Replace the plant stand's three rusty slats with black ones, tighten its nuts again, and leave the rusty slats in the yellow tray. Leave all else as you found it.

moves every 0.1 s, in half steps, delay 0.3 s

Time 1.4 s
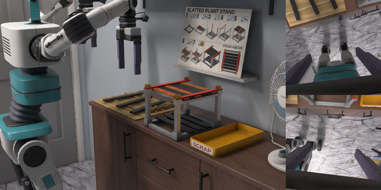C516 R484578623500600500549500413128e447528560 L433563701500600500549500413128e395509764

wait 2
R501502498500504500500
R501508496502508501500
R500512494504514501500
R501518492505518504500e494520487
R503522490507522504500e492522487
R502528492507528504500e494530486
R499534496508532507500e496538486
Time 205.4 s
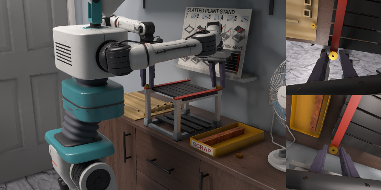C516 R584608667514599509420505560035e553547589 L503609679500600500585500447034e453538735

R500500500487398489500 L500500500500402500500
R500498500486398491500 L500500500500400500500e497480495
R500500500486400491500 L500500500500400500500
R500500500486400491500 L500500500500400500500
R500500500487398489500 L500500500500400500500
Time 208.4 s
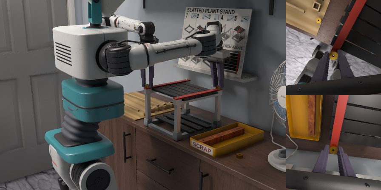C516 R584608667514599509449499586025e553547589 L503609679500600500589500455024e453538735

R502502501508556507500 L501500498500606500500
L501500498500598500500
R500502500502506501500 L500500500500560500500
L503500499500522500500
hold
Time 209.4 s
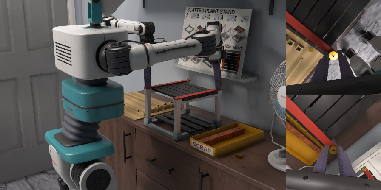C516 R584608667514599509525488596025e553547589 L503609679500600500488500401024e454542736

hold
hold
R502502501501502498510 L500500500500502500510
R502502501501502498509
hold
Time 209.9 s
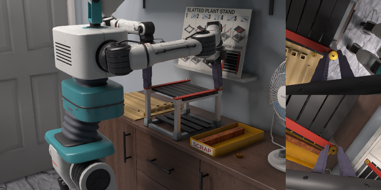C516 R583608667513599509549486586025e553547589 L503609679500600500462500408025e454542736

hold
hold
hold
R500498500500496500500 L500498500500498500500
R500494500498478499500 L500490500500488500500
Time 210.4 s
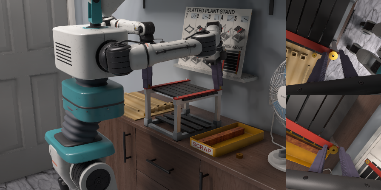C516 R584608667514599509550485585034e553548589 L503609679500600500461500408035e454542736

R500486500495458496500 L501478503500478500500
R501474498494446494500 L500460513500472500500
R501464492491438495500 L498450527500466500500
R501466471489432494500 L494466557499462502500
R504476449489426496500 L495488587500460500500
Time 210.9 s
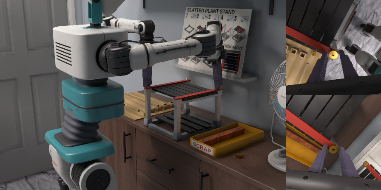C516 R584607667514599509535486593034e553547589 L503607679500600500469500405035e453541736

R507488431488420498500 L494508599500456500500e435512527
R507496425488414498500 L492522596500456500507e441512521
R506500422486410498500 L495546580500456500500
R506500422487406496500 L497572562502458501500
R506502422488402498500 L498590539502460501500
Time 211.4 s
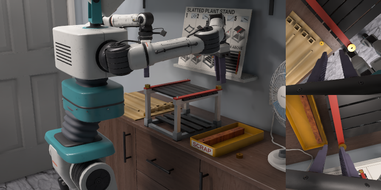C516 R585600657512599508469496595034e555544580 L501600696500600500506500400035e441540741

R507502420488400498500 L498598518502462501500
R507500420490400499500 L500600506500468500500
R506500422489400501500 L502598501501474498500e504534501
R506502422489398501500 L500588500501482498500e506528500
R508500423490398499500 L500572500
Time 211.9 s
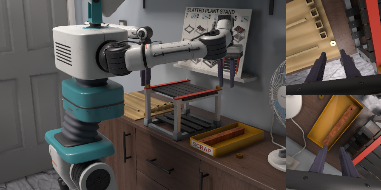C516 R587600635509599506406506534034e557545561 L500621711499600500544500410042e433549744

R508500421492400499500 L500550500
R506502422493400502500e485502447 L500530500
R505508424492402504500e484504451 L500514500
R505516424493406502500e484510453
R505532430495410503500e481514454 L500500500
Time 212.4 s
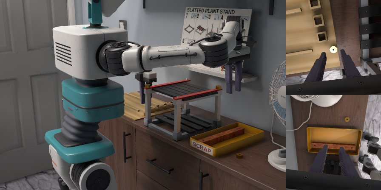C516 R589600613505600504419506442034e554547544 L500643711500600500556500417042e435557744

R505544439497416503500
R505556451497420503500
R505566466498426499508
R502574480498432499500
R501576490500440500500
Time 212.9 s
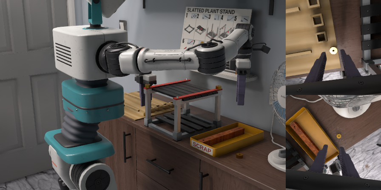C516 R590606594500600501493501400034e550550531 L500644711500600500556500417042e435559744

R501578496500454500500
R500576500500468500500
R499574502501484498500
R500570500
R500558500e504510508
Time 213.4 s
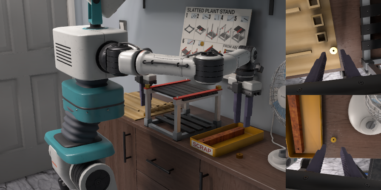C516 R591624588499600500548500412042e548557527 L500644711500600500556500417042e435558744

R500544500
R499528502500500500500
R500518500
hold
hold
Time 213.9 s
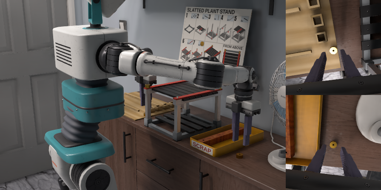C516 R591644588500600500557500418042e548561528 L500644711500600500556500417042e435558744

hold
R498506499 L500506500
R498516499 L500516500
R499528497 L500528500500498500500
R499536497 L500534500
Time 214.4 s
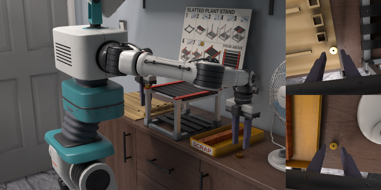C516 R591646588500600500557500418042e549562529 L500644711500600500556500417042e435558744

R500534500 L498534499
R500530500 L498530499
R500522500 L501524498
R498518499 L503516499
L500508500
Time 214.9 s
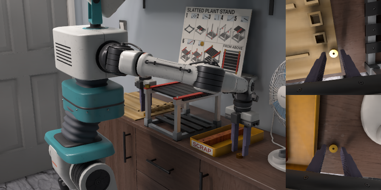C516 R591654588500600500557500418042e549565530 L500652711500600500557500418042e436562743

R500502500
hold
R500500500500500500460 L500500500500500500460
R501500498500500500460 L500500500500500500460
R500500500500500500460 L500500500500500500460
R500500500
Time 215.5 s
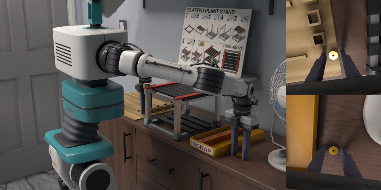C516 R591657588500600500557500418042e549566530 L500655711500600500557500418042e436563743

R500500500500500500475 L500500500500500500475
hold
R500498500 L500498500
R500490500 L500488500
R500476500 L500476500
R500454500 L500454500
R500432500 L502434501
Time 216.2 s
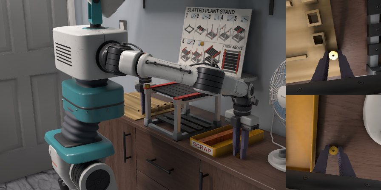C516 R591657588500600500557500418024e549566530 L500655711500600500557500418024e436563743

R500414500 L500416500e492458504
R500402500 L500404500
R500398500 L500398500
R500398500 L500398500
R497398503 L504400499499496502500
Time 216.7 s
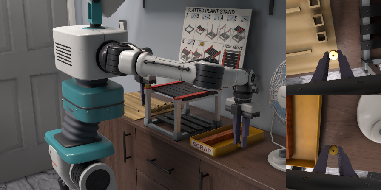C516 R591645588500600500557500418024e548561527 L500643711500600500557500418024e434557744

R491400508 L513402500499492502500
R479406519499494502500 L533410502502486501500
R465416531500486500500 L556422503502480501500e550460480
R448436544500480500500 L577444503500476500500e565464473
R434458556499476502500e511478525 L591464504500474500500
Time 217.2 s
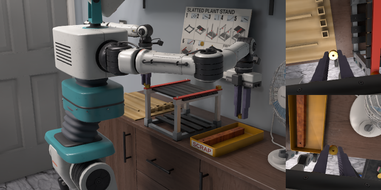C516 R590617588500600500557500418024e548553526 L501615711500600500559500419024e433546743

R425480564499474502500e512484527 L599484504501472498500
R422494565500470500500e514488534 L601496505501470498500
R420500565500466500500 L601504505501470498500
R422502565501466503500 L601506505501472498500
R422502567501466503500 L591506504503474497500
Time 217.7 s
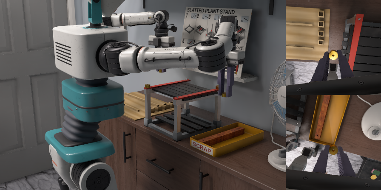C516 R574599602500600500572500430024e550548532 L523598712499600500576500435024e452538735

R422502567501466503500 L576504505503476497500
R420502567502466501500 L553504504503478499500
R423502564500468500500e512488567 L532504504501482498500
R431500558499472502500
R442500549501474503500 L503500503501498498500
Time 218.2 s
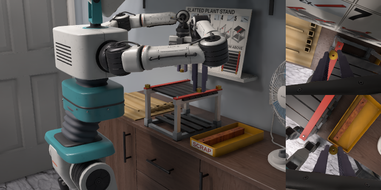C516 R552599620500600500590500457024e555546546 L548599713499600499590501457024e474539719

R460500533502476501500
R477500520500480500500
R491500510500488500500
hold
hold
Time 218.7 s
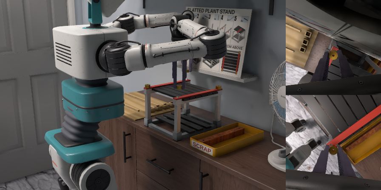C516 R536599633500600500598500481024e557544563 L552599714500600500594500465024e478540715

hold
R499506497 L499506497
R500512494 L499514496
R502520492 L500522494
R502526492 L500526494
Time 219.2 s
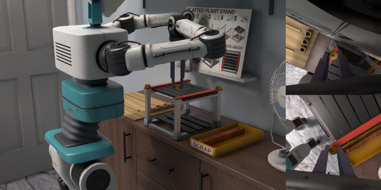C516 R534599635500600500599500488024e557544565 L552599714500600500594500465024e478540715

R500526494 L499524496
R499520497 L499520497
R500512500 L500514500
R500508500 L499508502
R500506500 L500506500
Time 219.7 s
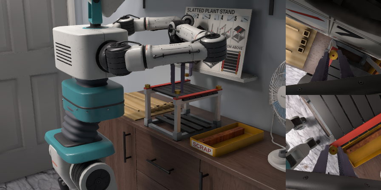C516 R534605633500600500599500488024e557547563 L552605712500600500594500465024e477542716

R500506500 L500506500
R500506500 L500506500
R500504500500508500500 L500504500500504500500
R500502500500546500500 L500502500500534500500
R500500500500588500500e499488496 L500502500500566500500
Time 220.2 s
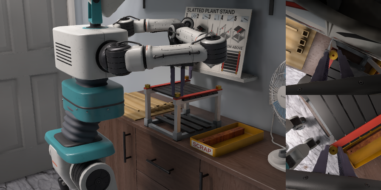C516 R534608633500600500599500488024e557549562 L552608712500600500594500465024e477544717

R502500501500606500500 L500502500500578500500
R502500501500608500500 L500502500500580500500
R500500500500608500500 L500502500500582500500
R500502500500608500500 L500502500500576500500
R500502500500608500500e498488499 L500502500500546500500
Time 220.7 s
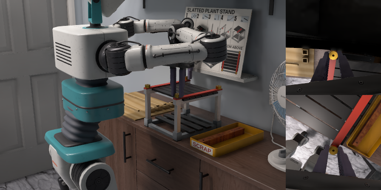C516 R534608633500600500578500438024e557547562 L552608712500600500572500431024e477544717

R500500500498608499500 L500502500500516500500
R500500500498608499500
R503500499500608500500
R503500499500608500500e497488501
R500502500498608499500
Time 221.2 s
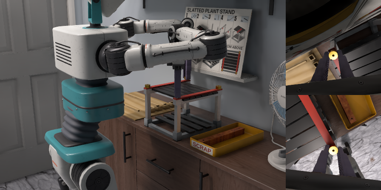C516 R534608633500600500487500401024e557545562 L552608712500600500528500404024e477545717

R500502500498610499500
R501500498500610500500e496484499
R501500498500608500500
R501500498497608501500
R500500500497608501500
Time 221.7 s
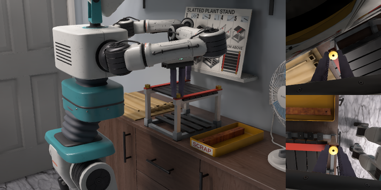C516 R534608634500600500408500461024e557543562 L552608712500600500528500404024e477545717

R500502500500608500500
R500502500500608500500e496484499
R500500500500608500500
R500500500500608500500
R500500500500602500500
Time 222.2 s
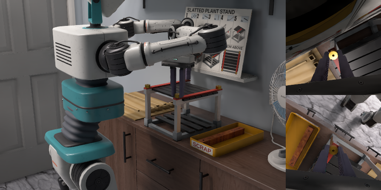C516 R534608633500600500420500559024e556539561 L552608712500600500528500404024e477545717

R500500500500564500500
hold
hold
hold
R502502501500504500510 L502502501500504500510
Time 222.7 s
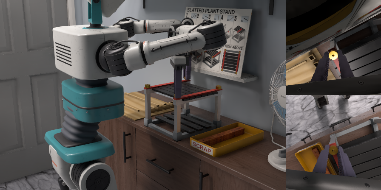C516 R534608633500600500495500600024e555536561 L552608712500600500528500404024e477545717

R502502501500502500500 L502502501501500498500
R500502500500468500500 L502500501505464491500
R500502500500432500500 L502498501507422483500
R500502500500416500500e501504503 L502494501505404478500
R500500500500414500500 L500494500501402477500
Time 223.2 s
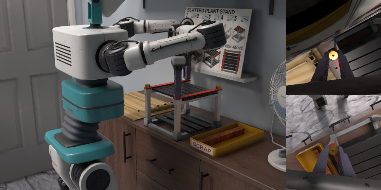C516 R534608633500600500498500600024e555536561 L552608712500600500527500404024e477545717

R500498500500414500500 L500496500495402482500
R500500500500414500500 L500500500489400488500e495490503
R502500501500414500500 L500500500486400491500
R501500498500412500500 L500498500486402491500
R500500500500412500500 L500500500486402491500
